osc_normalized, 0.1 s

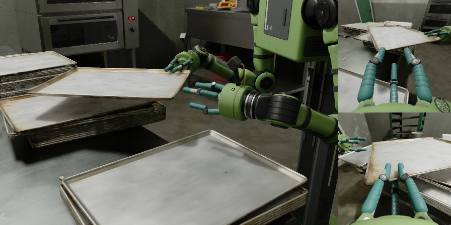R 453 -56 152, 63 77 -5, 69 -53 49, 19. L 455 213 161, 65 -76 -2, -65 -57 50, 50. Camera 696 1010 429, -20 -91 -36, -98 22 0

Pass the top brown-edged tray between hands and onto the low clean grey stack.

[-0.003, -0.002, 0.002, 0.000, 0.000, 0.000, 1.00, 0.000, 0.000, 0.000, 0.000, 0.000, 0.000, 0.03]
